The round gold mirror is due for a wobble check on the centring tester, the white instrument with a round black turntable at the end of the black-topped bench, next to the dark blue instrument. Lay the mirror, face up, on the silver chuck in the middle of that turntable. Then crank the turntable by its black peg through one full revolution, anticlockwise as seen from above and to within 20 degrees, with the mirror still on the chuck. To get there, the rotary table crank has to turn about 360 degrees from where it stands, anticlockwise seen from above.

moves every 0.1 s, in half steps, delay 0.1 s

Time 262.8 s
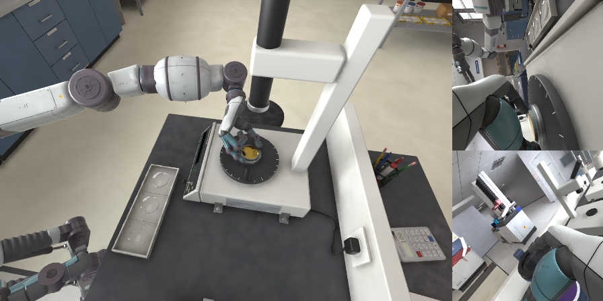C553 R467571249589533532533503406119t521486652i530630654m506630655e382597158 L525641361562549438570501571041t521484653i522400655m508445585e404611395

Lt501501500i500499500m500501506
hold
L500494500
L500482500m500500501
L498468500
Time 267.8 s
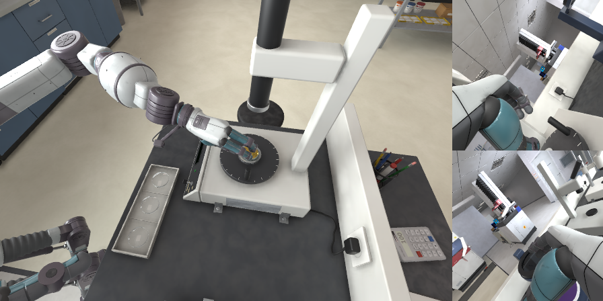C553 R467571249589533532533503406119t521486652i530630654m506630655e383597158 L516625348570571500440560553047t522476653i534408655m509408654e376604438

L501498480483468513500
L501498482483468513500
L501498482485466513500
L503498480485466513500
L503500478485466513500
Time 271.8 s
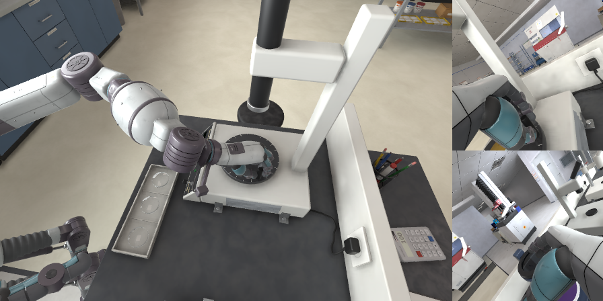C553 R467571249589533532533503406119t521486652i530630654m506630655e383597158 L531639340540591511412541475010t522458653i533427655m509428654e399604404

L535500521
L535500525502500496500
L531500529t499497499
L529500533i500503499m500501500
L526500541t499496499i500504499
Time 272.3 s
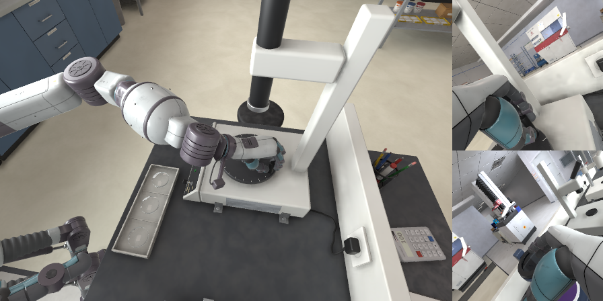C553 R467571249589533532533503406119t521486652i530630654m506630655e383597158 L540640346542590512413543475010t522458653i533427655m509428654e401606401

L524500545500500496500t499496499
L518500549
L514500555m500501500
L506500558t499498500i499502499m500499500
L498500562i499503499
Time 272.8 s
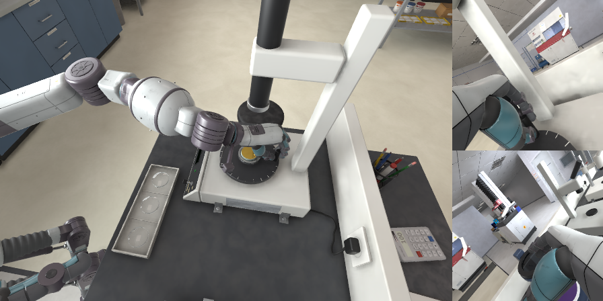C553 R467571249589533532533503406119t521486652i530630654m506630655e383597158 L546639358543589512414545475008t522457653i534427655m509429654e400608404

L488500564m500499500
L477500567i499503499
L464500565t499498499
L452500560
L440500552500500502500i500502499
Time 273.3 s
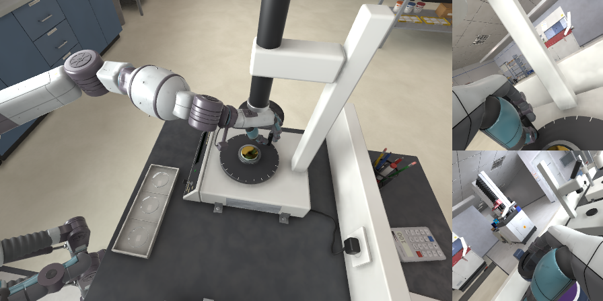C553 R467571249589533532533503406119t521486652i530630654m506630655e382597158 L541639374543589512414545475010t522458653i533427655m509428654e393608417

L432500539500500504500t499496499
L425500525t499494499i500503499m500501500
L422500509498500504500i499505499m500502500
L422500491498500506500t500494499
L427498477t500496499
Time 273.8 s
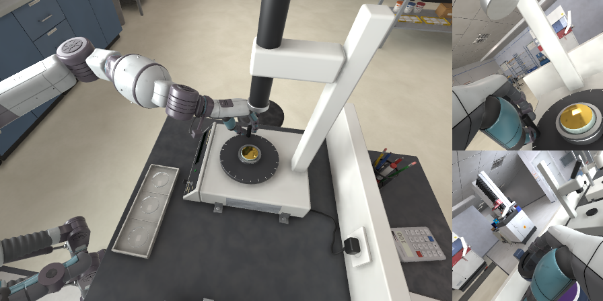C553 R467571249589533532533503406119t521486652i530630654m506630655e383597158 L523640383542590512414544475009t521457653i534425655m509429654e381606434

L433498461500500506500t500498499i499505498m500499500
L440500450500500506500t500499499
L450500438i499503499
L463500433500500504500t500499500
L477500431t500498500i499504499m500501500
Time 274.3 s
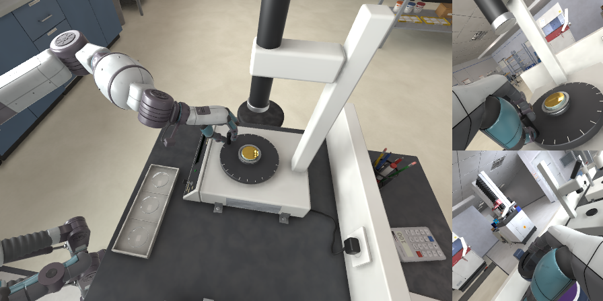C553 R467571249589533532533503406119t521486652i530630654m506630655e383597158 L505639371539591511412541475009t521457653i534426655m509429654e377602437

L491500432t500496499
L500500440500500502500t500496499
L508500446i500502499
L514500454t499497500i500501500
L518500461
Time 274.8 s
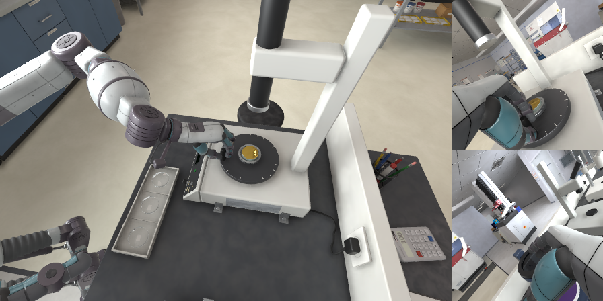C553 R467571249589533532533503406119t521486652i530630654m506630655e383597158 L504639356538592511412539474008t523458653i533429654m509429654e383601430

L521500463t498497499
L525502465t498498499m500499500
L527502469
L531502473500502498500
L533502477i500499500
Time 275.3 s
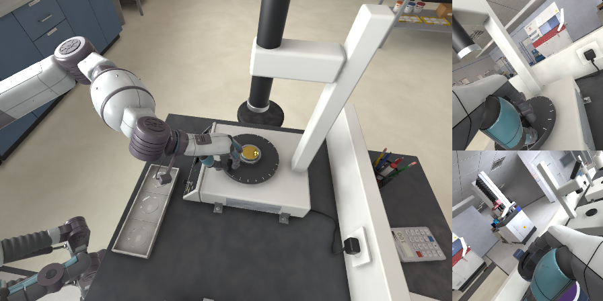C553 R467571249589533532533503406119t521486652i530630654m506630655e383597158 L509639345537592511411539474010t523459654i533429655m509428654e389601421

L537502479500500498500t498497499
L539502485
L536502489t498495499
L532502497500500496500t498494499i500501500m500501500
L526502501t498493498i500502499m500502499
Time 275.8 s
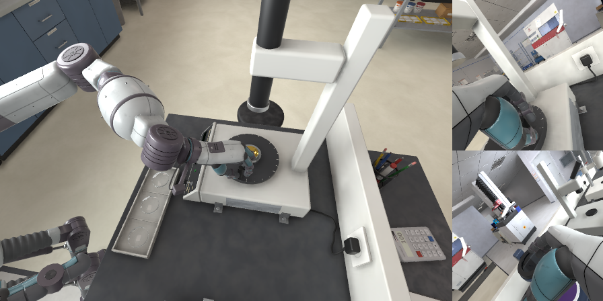C553 R467571249589533532533503406119t521486652i530630654m506630655e383597158 L518639339538592511412539475012t524460654i533428655m509428654e395601412

hold
Lt496496499
hold
L502500506t496496499
L502500506t497496499
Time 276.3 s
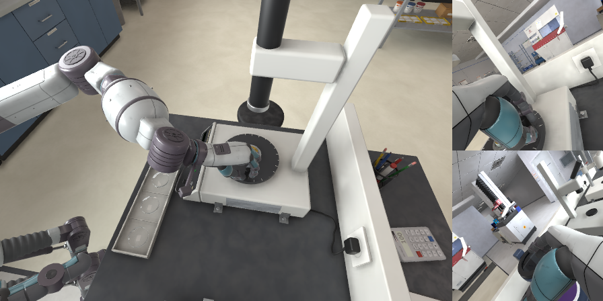C553 R467571249589533532533503406119t521486652i530630654m506630655e383597158 L521639339539591511412541475009t524458653i533429654m509428654e396602411

L502494506t500499500m500501500
L502488506t501500500i500499500m500499500
L502474506t501500500
L498462504t500500499i500499500m500498500
L492450502t500500499i500499500m500498500
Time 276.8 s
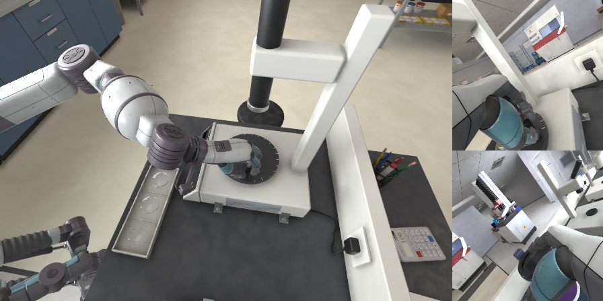C553 R467571249589533532533503406119t521486652i530630654m506630655e383597158 L521636339539591511412541475013t525460654i534427654m509428654e396601410

L482442499t500502499i500498499m500496500
L456442498t499506500i500493500m500492500
L430450497t498509500i500489500m500490500
L410462499t498511500i500487501m500488500
L402472498t498512500i500487500m500488500e466478543
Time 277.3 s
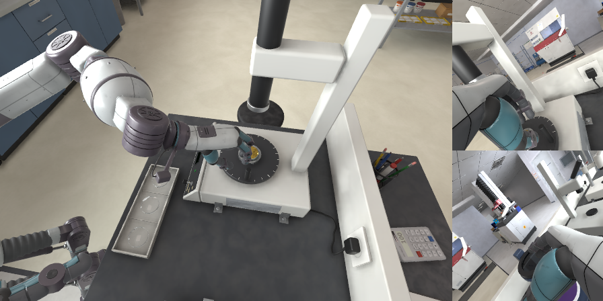C553 R467571249589533532533503406119t521486652i530630654m506630655e383597158 L510622339540591511412541475028t524467653i534419654m509418654e391593414

L406478496t498512500i500488500m500489500
L414482497t499511500i500490500m500490500
L424484497t499506500
L432486497
L440488498
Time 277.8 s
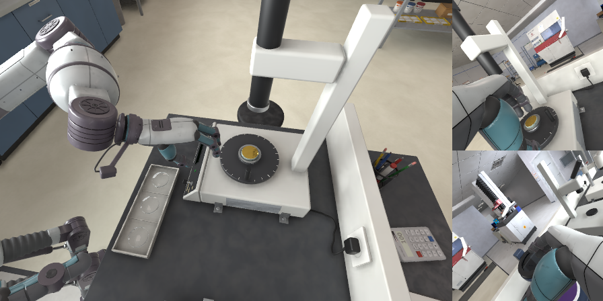C553 R467571249589533532533503406119t521486652i530630654m506630655e382597158 L486616338540591511413542475059t521482653i534403654m509402654e381586425

L450488498
L472494499
hold
L500502500
hold
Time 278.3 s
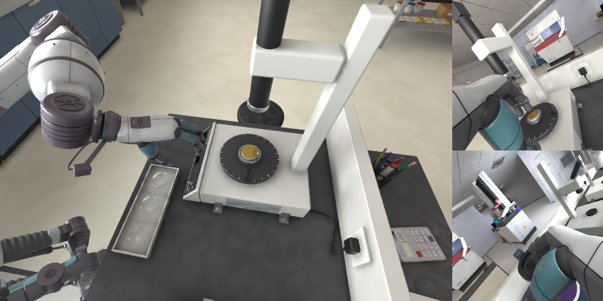C553 R467571249589533532533503406119t521486652i530630654m506630655e383597158 L479614337540591511412541475059t521482653i534403654m509402654e379584427

hold
hold
hold
hold
hold
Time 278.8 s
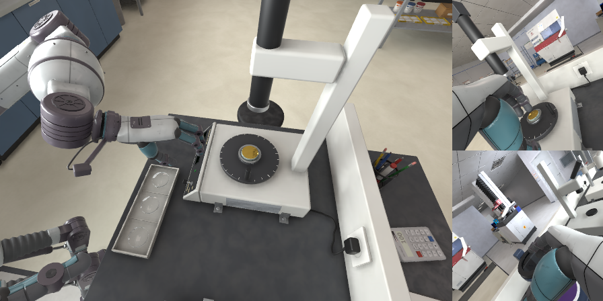C553 R467571249589533532533503406119t521486652i530630654m506630655e383597158 L479614337539591511412541475059t521482653i534403654m509402654e379584427

hold
hold
hold
hold
hold
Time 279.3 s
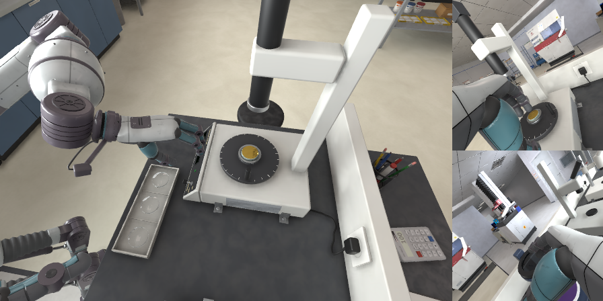C553 R467571249589533532533503406119t521486652i530630654m506630655e383597158 L479614337539591511412541475059t521482653i534403654m509402654e379584427

done
